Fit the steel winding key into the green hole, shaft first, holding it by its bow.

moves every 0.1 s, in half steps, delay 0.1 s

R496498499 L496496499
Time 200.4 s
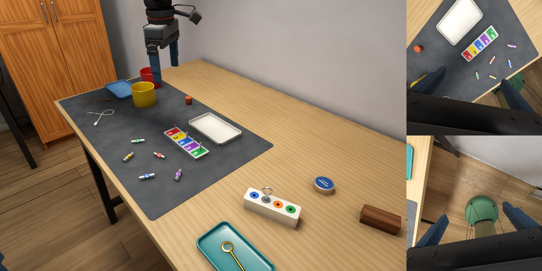C535 R448561266500600500472500404110e392431180 L474568420500600500472500404110e369490488

L504498491
L517500477
R498498498 L535504458
L552506441500498500500
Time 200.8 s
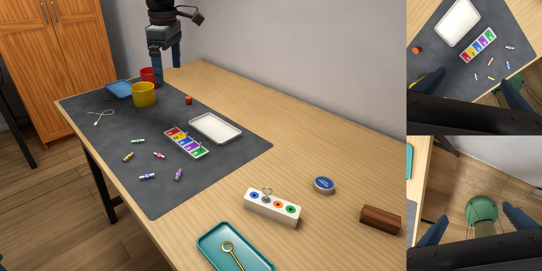C535 R447561266500600500472500404110e392431180 L476568418500600500472500404110e372492488

L559510430
L559510430500498498500
L556508434500498498500
L556506434
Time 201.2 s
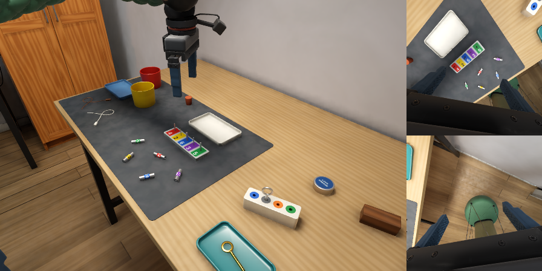C535 R448561266500600500472500404110e392431180 L490571403500600500474500403110e396522486

L557506430500498500500
L562508425500498500460
L569510418502498498460e616624419
R498498500 L574512415502498498460
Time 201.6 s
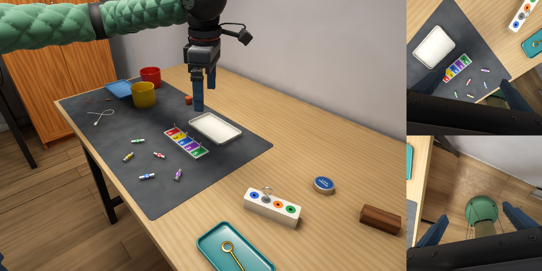C535 R448561266500600500472500404110e392431180 L502573390499600499475499403104e412544478

L577512409500498498460
L575512411500498500469e600558408
L572510414500496500500e589514422
L572516416e583480433
